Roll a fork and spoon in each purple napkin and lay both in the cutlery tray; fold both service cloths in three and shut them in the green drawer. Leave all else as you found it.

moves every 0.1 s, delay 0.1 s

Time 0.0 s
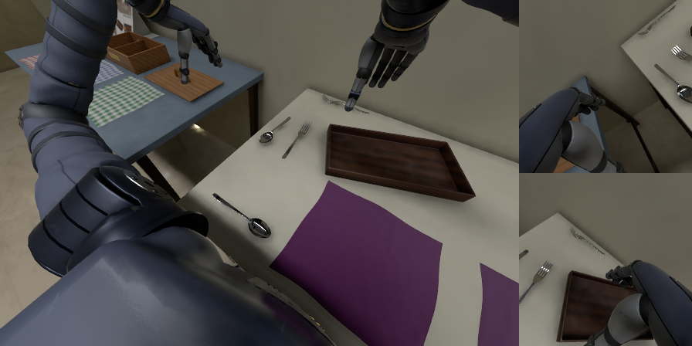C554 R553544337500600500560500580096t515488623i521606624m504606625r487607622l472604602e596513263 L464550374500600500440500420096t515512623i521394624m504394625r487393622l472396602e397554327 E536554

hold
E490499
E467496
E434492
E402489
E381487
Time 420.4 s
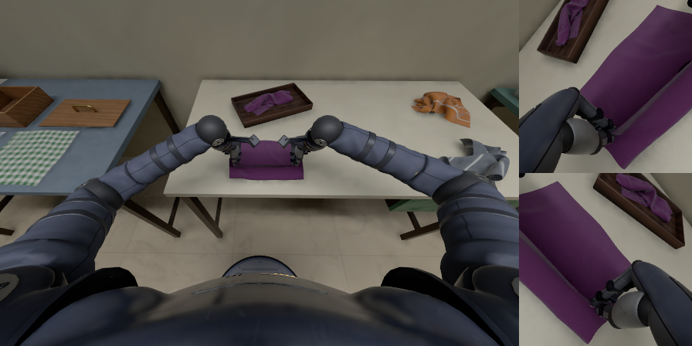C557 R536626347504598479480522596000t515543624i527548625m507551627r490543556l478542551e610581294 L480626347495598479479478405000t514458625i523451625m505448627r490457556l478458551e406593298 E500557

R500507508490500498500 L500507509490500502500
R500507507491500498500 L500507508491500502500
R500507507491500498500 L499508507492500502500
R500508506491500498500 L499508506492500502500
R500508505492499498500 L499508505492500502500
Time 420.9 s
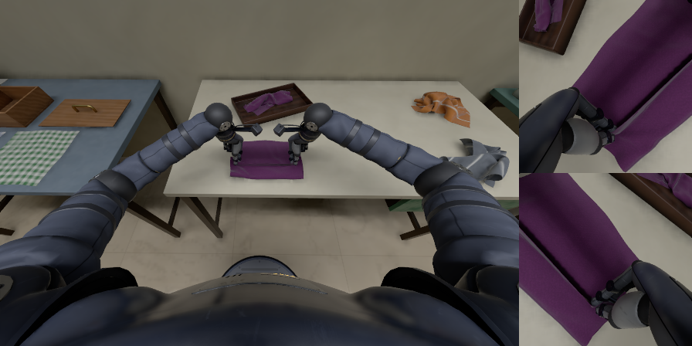C557 R536629350508592461481540590000t515543624i527548625m507551627r490543556l478542551e603581300 L480629351492592462481461410000t514457625i523451625m505448627r490457556l478458551e413591303 E500557

L500505503495500501500
R501501501498500499500
hold
R500500499500500500500
hold
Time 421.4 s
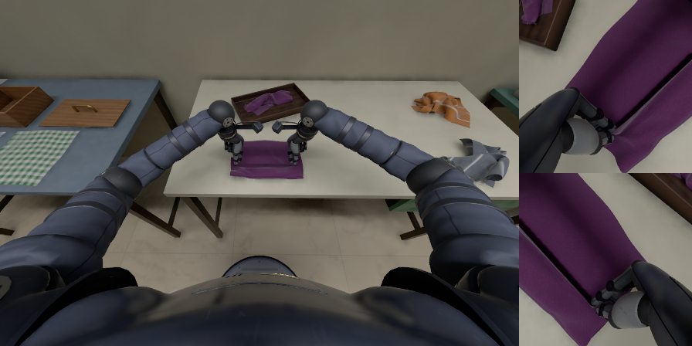C557 R536631351510589455482546587000t515543624i527548625m507551627r490543556l478542551e600581302 L480631352491589456481455413000t514457625i523451625m505448627r490457556l478458551e416591305 E500557

hold
R501500501
L499500500
Rt503523490i493489495m498486492
Rt503526488i493488494m498485491
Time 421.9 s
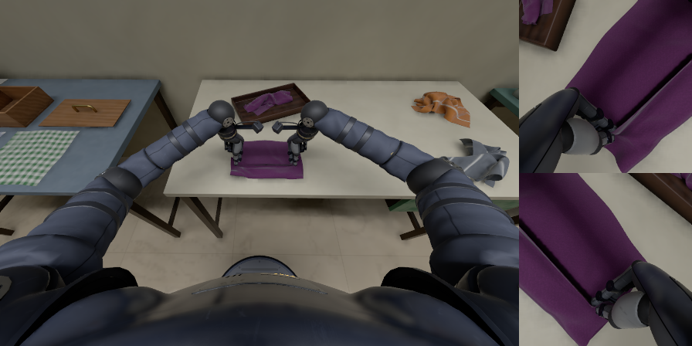C557 R536631351509589455481546587000t515543624i527548625m507551627r490543556l478542551e600581302 L480631352491589456481455413000t514457625i523451625m505448627r490457556l478458551e416591304 E500557

Ri493487494m498484491
hold
hold
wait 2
Rt503525489i493488495m498485492 Li496514494m499515491
Rt502515493i495493497m499492494r500499502l501499502 Lt503481492i498506497m500509494r500501502l500501501
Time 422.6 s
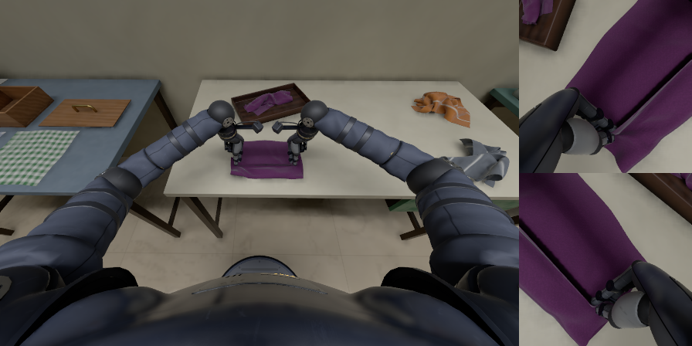C557 R536631351510589455482546587000t515543624i527548625m507551627r490543556l478542551e600581302 L480631352491589456481455413000t514457625i523451625m505448627r490457556l478458551e416591304 E500557

Rt500499498i497505500m500504497r500499503l501499503 Lt502499497i501496499m500497497r500501504l501502505
Rt500489500i497509500m500512499r500499506l501498507 Lt502510500i502488501m499490499r500502508l500501505
Rt500488501i499514501m499512500r500499505 Lt501512500i500490499m500490499l501501504
R500500501t500489501i499510499l500499504 L500500501t501512501i500490499r500500504l500500502
Rt500496500i500507499m500502500r500500502l500499502 Lt500505500i500496499m500497500r500500502l500500502
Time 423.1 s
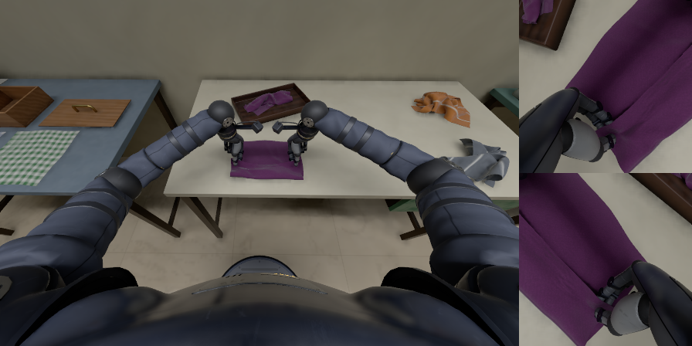C557 R536631351510589455482546587008t515535624i524556626m506560625r490541562l479540557e600581302 L480631352491589456481455413009t515465624i523441626m506440625r490460563l478460556e416591304 E500557

Ri500502500r500500502 Lt500501500i501498500r500500502l500500502
Rt500501500 Lm500501500
Rr500500502l500500501 L500500501
R500500502 L500500502i500501500l501500501
R500500503r500499501 L500501503
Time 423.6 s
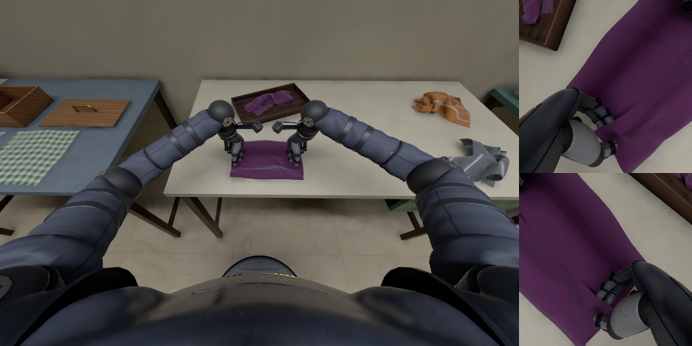C557 R536631351510589455481546587017t515531624i524563626m506563625r490541565l479539559e600581302 L480631352491589456481455413017t515469624i524437625m506438625r490460566l478460559e416591305 E500557

R499500504501500500500t500497500i500503500m500503500r500499501 L500501504t500502500i500498500m500497500l501501501
R500501507503500501500 L500501507502500500500
R500501510504500501500t500498500 L500500509504500499500t500502500
R501501510505500501500 L500501509505500499500
R500500508506500501500t500501500i500499500m500499500 L500500509506500499500t500502500i500498500m500498500
